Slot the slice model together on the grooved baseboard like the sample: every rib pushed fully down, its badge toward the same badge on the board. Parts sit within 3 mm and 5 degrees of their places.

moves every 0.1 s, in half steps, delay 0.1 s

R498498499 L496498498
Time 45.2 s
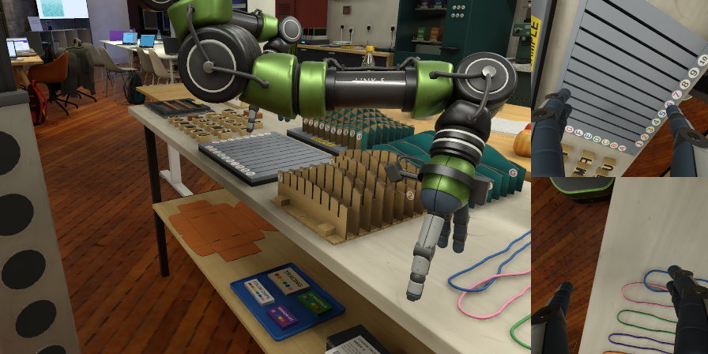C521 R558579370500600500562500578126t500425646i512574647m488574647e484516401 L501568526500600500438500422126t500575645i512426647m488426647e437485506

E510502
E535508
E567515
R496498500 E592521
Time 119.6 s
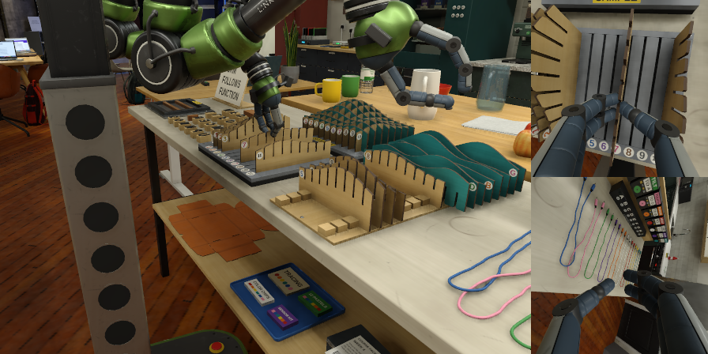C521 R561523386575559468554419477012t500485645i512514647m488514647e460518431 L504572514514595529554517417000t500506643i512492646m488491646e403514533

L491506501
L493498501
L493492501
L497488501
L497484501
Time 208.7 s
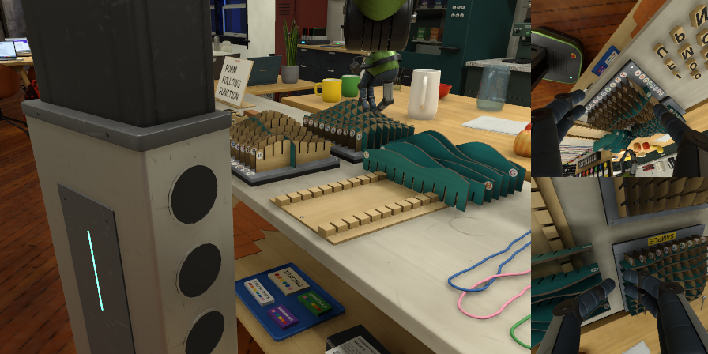C521 R573555508496596526448475582011t500485645i512514646m488514646e547502423 L438543532543590503535480592094t500556646i512445647m488445646e447519441

R621498455497420484500
R609498472508418485500
R599498478515418487500
R584496480519418489500
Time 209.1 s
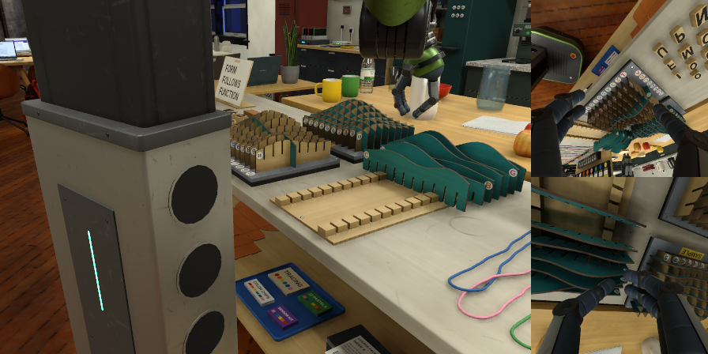C521 R591555501493598521419482556011t500485645i512514646m488514646e550504418 L438543532543590503535480592094t500556646i512445647m488445646e447519441

R572494480521418491500
R557492478521418493500
R548492476520418496500
R536492475521418501500
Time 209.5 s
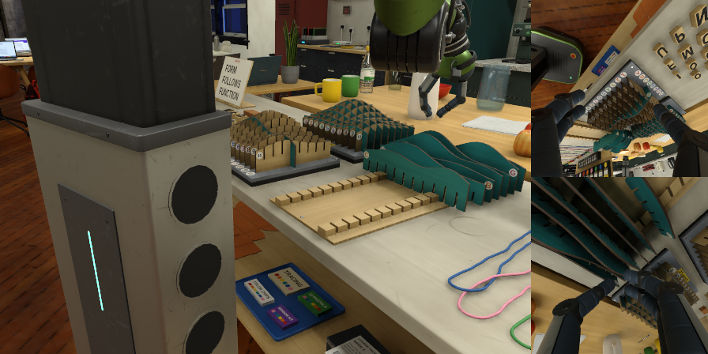C521 R604554498485595527402483505011t500485645i512514646m488514646e554509407 L438543532543590503535480592094t500556646i512445647m488445646e447519441

R528496474521420503500
R519510476519424505500
R513528479517432504500
R507546484513452503500
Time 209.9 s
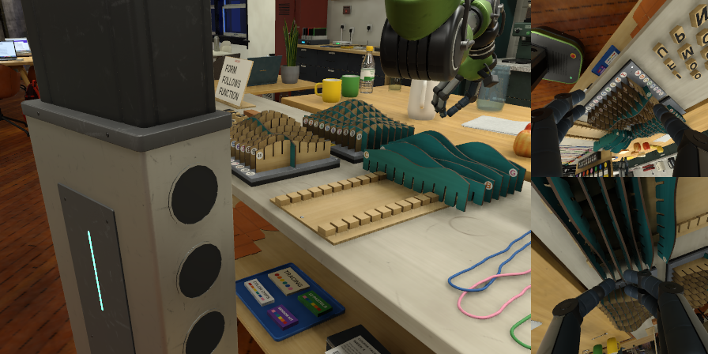C521 R608554494472592528408483465011t500485645i512514646m488514646e557510403 L438543532543590503535480592094t500556646i512445647m488445646e447519441

R504554489508470504500
R501546494
R499534496
hold
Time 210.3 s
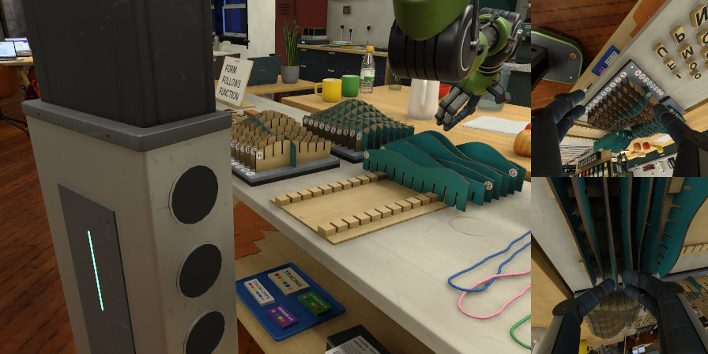C521 R609562493464590525419483444011t500485645i512514646m488514646e559510402 L438543532543590503535480592094t500556646i512445647m488445646e447519441

hold
R500502497
hold
hold
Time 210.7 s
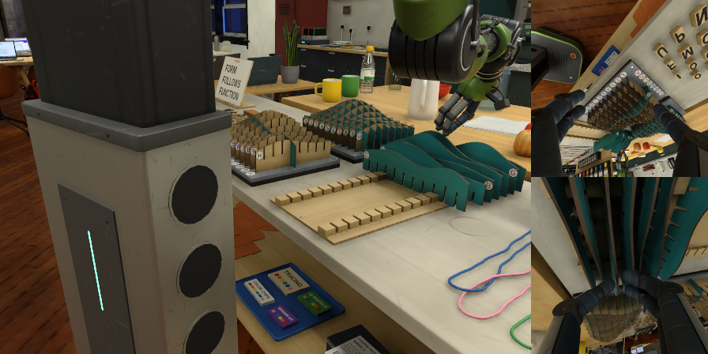C521 R609564492464590526419483444011t500485645i512514646m488514646e559510402 L438543532543590503535480592094t500556646i512445647m488445646e447519441

hold
R499508498502500499500
R499516498
R497524497500500497500
R499524498
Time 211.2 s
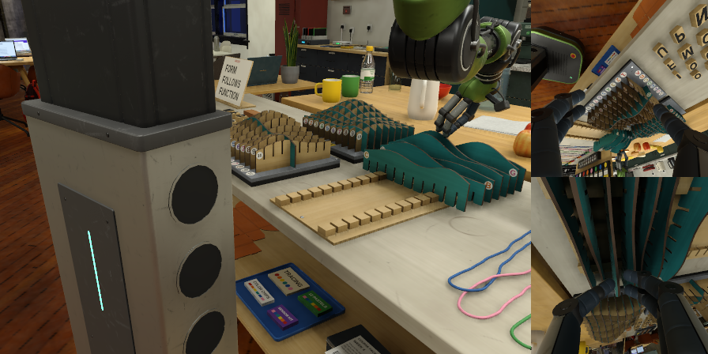C521 R609565493464590526419484444011t500485645i512514646m488514646e559510402 L438543532543590503535480592094t500556646i512445647m488445646e447519441

R499520498
R499514498t500504500i500496500m500496500
Rm500495500
Rt500504500i500495500
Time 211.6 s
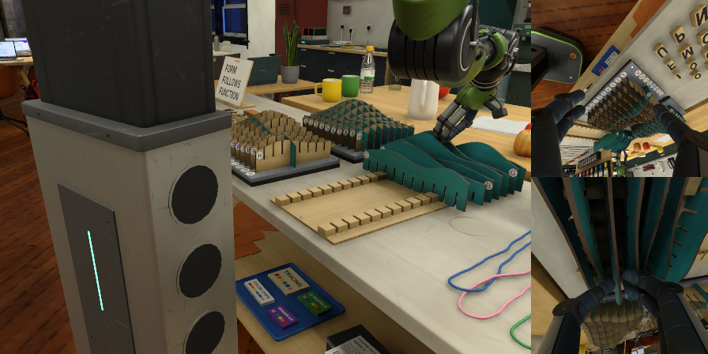C521 R609569493465590526419485444008t500487645i512512647m488512647e559510402 L438543532543590503535480592094t500556646i512445647m488445646e447519441

Rt500504500i500495500m500495500
Rt500504500i500495500m500495500
Rt500499500i500498500m500495500
Rt500509495i500493496m500493496
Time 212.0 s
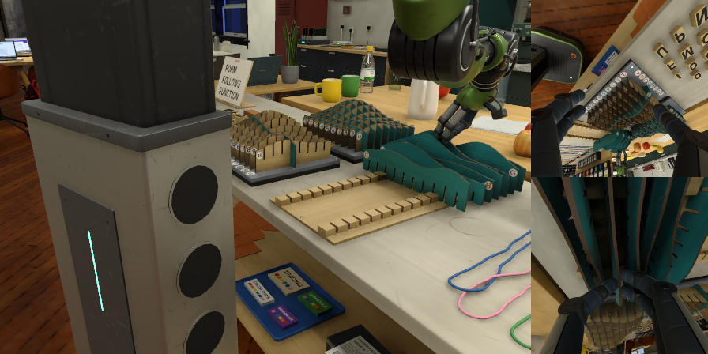C521 R609569493465590526419485444001t500490646i512508647m488508647e559510402 L438543532543590503535480592094t500556646i512445647m488445646e447519441

Rt500520489i500485492m500486492
Rt500528483i500480489m500481489
R500490497t500526485i500481490
R500476497t500524486
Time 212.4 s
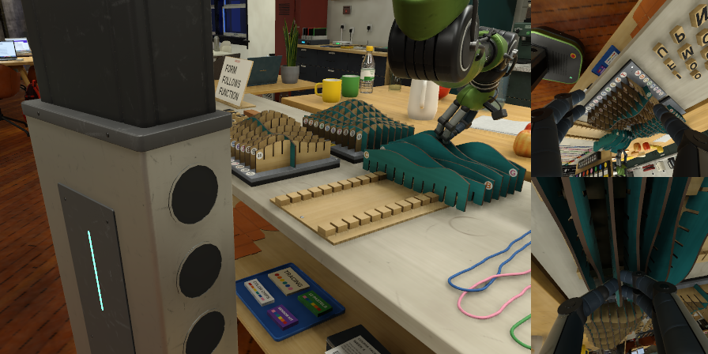C521 R609569493465590526419485444000t500492644i512507646m488507646e559510402 L438543532543590503535480592094t500556646i512445647m488445646e447519441

R500458497
R499440498
R499418498
R497396500
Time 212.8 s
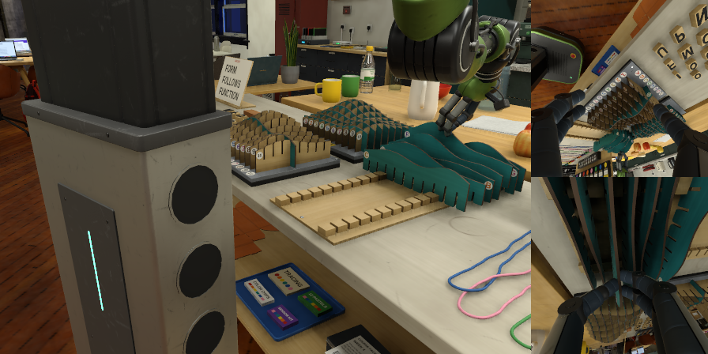C521 R609563493465590526419485444000t500492644i512507646m488507646e559510402 L438543532543590503535480592094t500556646i512445647m488445646e447519441

R491372502
R477358506
R443366522
R406386537
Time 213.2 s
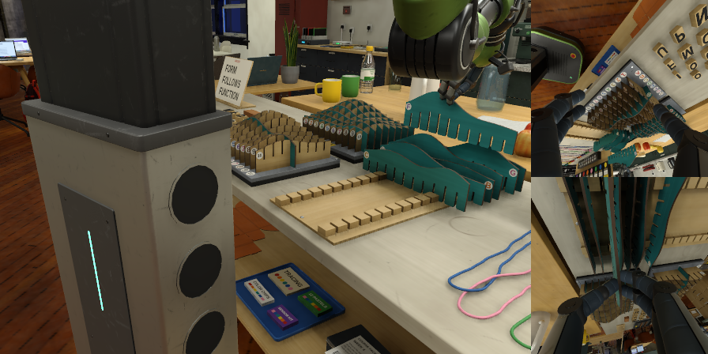C521 R607542494466590526418485444000t500492644i512507646m488507646e559509403 L438543532543590503535480592094t500556646i512445647m488445646e447519441

R376410551
R360424556
R354434559
R352440560
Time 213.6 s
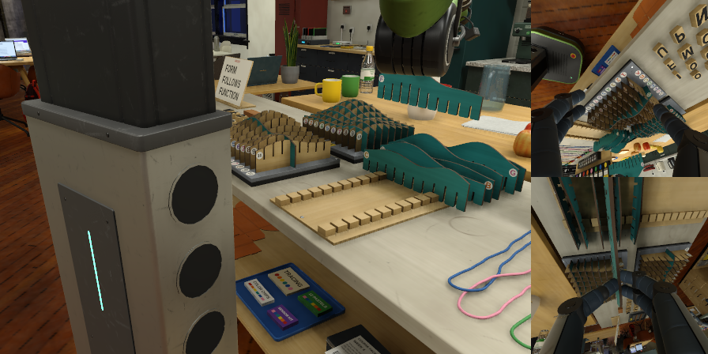C521 R585526503466590526418485444000t500492644i512507646m488507646e553508409 L438543532543590503535480592094t500556646i512445647m488445646e447519441

R351448561
R349456562
R346474562
R346490562m500480489
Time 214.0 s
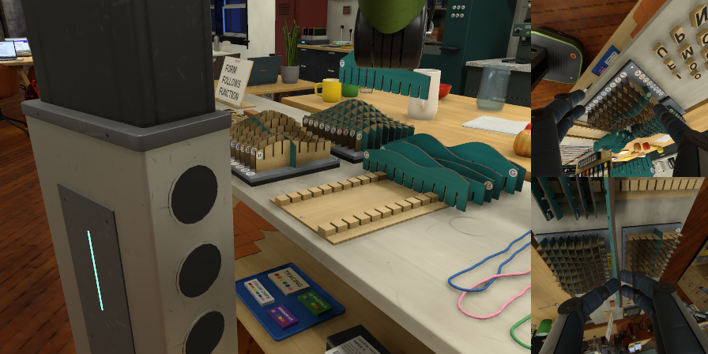C521 R563519512466590526418485444000t500492644i512507646m488507646e547507414 L438543532543590503535480592094t500556646i512445647m488445646e447519441

R346510562
R346522562
R348532561
R349536560
